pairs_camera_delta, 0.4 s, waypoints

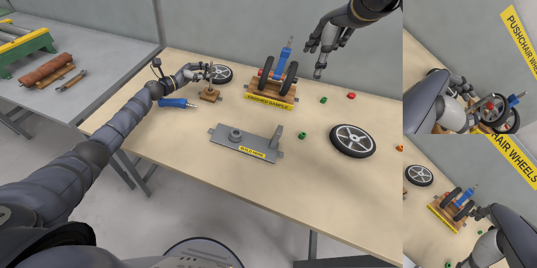R 279 -184 442, 0 60 80, 21 -78 59, 96, tips 15 -12 123, 24 105 124, 6 106 125, -10 40 66, -21 39 60. L 27 -241 694, 100 5 -3, -6 80 -60, 26, tips 15 -26 124, 23 -67 126, 6 -68 125, -10 -40 66, -21 -39 60. Base. Camera 529, 0 -60 -80

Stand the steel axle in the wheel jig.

R: position x=+0 y=+0 z=+0 thumb thumb_x=+0 thumb_y=+0 thumb_z=+0 index index_x=+0 index_y=+0 index_z=+0 middle middle_x=+0 middle_y=+0 middle_z=+0 ring ring_x=+0 ring_y=+0 ring_z=+0 little little_x=+0 little_y=+0 little_z=+1 | L: position x=+6 y=+0 z=-1 rotation rx=+0.0 ry=-0.1 rz=+0.0 grip=+1 thumb thumb_x=+0 thumb_y=+0 thumb_z=+1 index index_x=+0 index_y=+0 index_z=+0 middle middle_x=+0 middle_y=+0 middle_z=+0 ring ring_x=+0 ring_y=+0 ring_z=+0 little little_x=+0 little_y=+0 little_z=+0 | base forward=+0 left=+0 turn_left=+0.0
